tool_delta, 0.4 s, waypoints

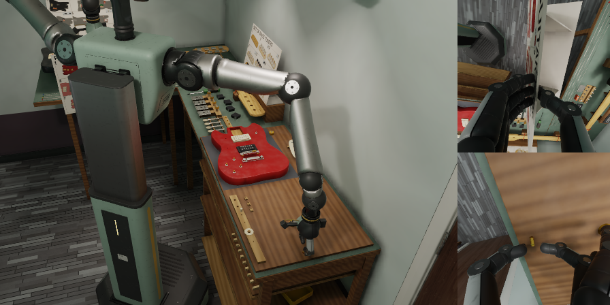R 289 1081 936, 0 100 1, -12 -1 99, 19, tips 0 -19 129, 23 102 129, 0 17 131, -23 100 132. L -599 720 1793, -3 100 7, -42 -8 91, 0, tips 0 9 144, 23 -6 146, 0 -6 146, -23 -6 145. Base. Camera 1122, 1 59 81, 100 -2 0

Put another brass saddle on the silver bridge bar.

R494498504499501495501t500500501i500500500m500500500r500503497 L500500499500500500500t500478487i500513493m500513493r500514493 B500500500
